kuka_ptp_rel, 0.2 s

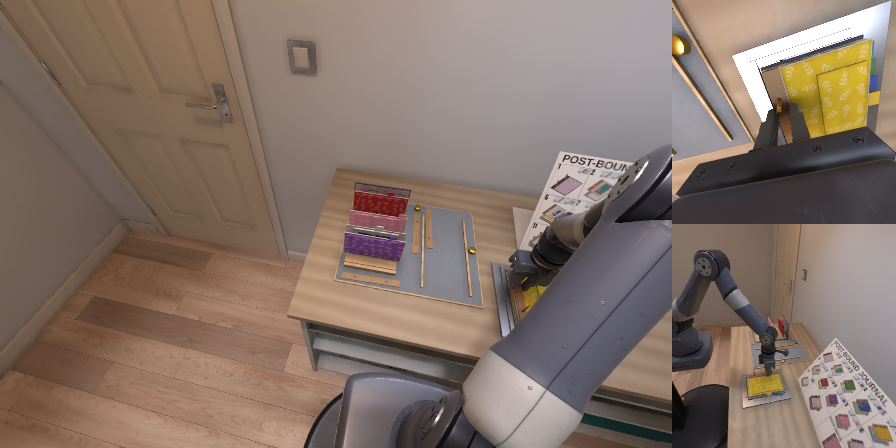R joints 28 48 87 -1 45 -29, 471 -224 48, -1 -1 -100, 1 -100 1, 19. Torso joints 511. Base. Camera 16 170 731, 62 14 -77, 22 -97 0

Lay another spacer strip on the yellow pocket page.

GRIP(34.0)
